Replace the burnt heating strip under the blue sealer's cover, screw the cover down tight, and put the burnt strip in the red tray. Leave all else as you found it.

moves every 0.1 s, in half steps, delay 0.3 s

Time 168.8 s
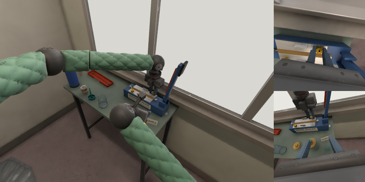C541 R509636369537562569588500453062e572658255 L527658423500600500566500425021e408580383

hold
L499498498500496500512
L499498498500484500500
L499498498500448500500
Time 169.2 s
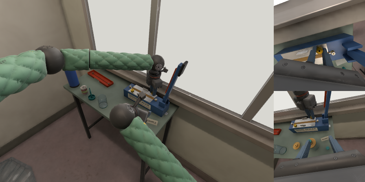C541 R509636369537562569588500453062e572658255 L527658423500600500541500409021e408578383

L499498498500412500500e514514495
L499496498500394500500
L499494498500390500500
L499496498500388500500e513520494
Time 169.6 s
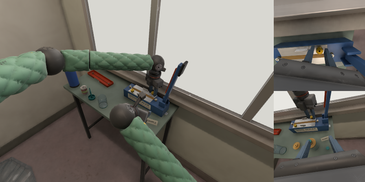C541 R509636369537562569588500453062e572658255 L527658423500600500563500423033e408579383

L499496498502390499500
L499496498500390500500
L500498497500390500500e516522491
L500496497501388502500
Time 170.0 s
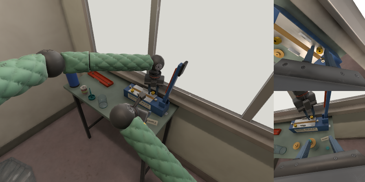C541 R509636369537562569588500453062e572658255 L527657423500600500600500493033e408582383

L499496498500390500500
L499498498500392500500e514524493
L499498498500390500500
L500496497500392500500
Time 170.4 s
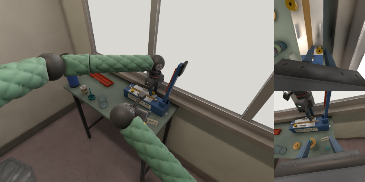C541 R509636369537562569588500453062e572658255 L527657423500600500573500569033e408585381

L499496498500390500500e515522490
L499496498500392500500
L499496498500392500500
L498500497500390500500e515526490
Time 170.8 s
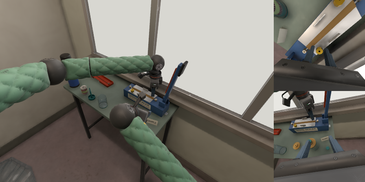C541 R509636369537562569588500453062e572658255 L527658423500600500499500600033e408590380

L499498498500392500500
L499496498500390500500
L500498497500386500500e518528487
L499498498500386500500
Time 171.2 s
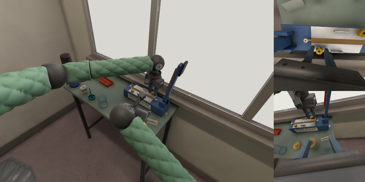C541 R509636369537562569588500453062e572658255 L527658423500600500427500568033e408595378

L499496498500384500500
L499498498501386502500e519528485
L499496498501384502500
L499496498500384500500
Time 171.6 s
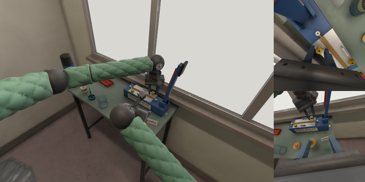C541 R509636369537562569588500453062e572658255 L527658423500600499400500491033e409600376

L500498497502384499500e519532482
L500498497502384499500
L499496498500386500500
L498498497500394500500e523530481
